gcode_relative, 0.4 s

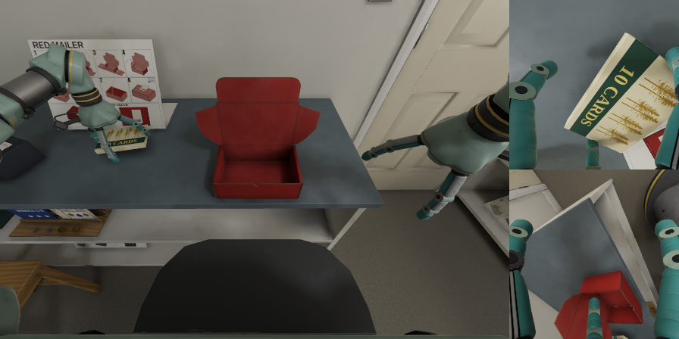R 354 -308 975, 26 0 -97, -48 86 -13, 142, tips 0 -82 147, 71 41 147, -71 41 147. L 572 438 851, -7 -2 -100, 30 95 -4, 142, tips 0 90 142, 49 -29 152, -80 -49 140. Base. Head 0 49. Camera 104 1 1271, 66 0 -75, 0 -100 0

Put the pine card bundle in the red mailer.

T1 G91 G1 X-0.4 Y0.0 Z0.1
T2 G91 G1 X-54.6 Y-50.2 Z24.6 A0.1 B-0.1 C-3.5 S128.1
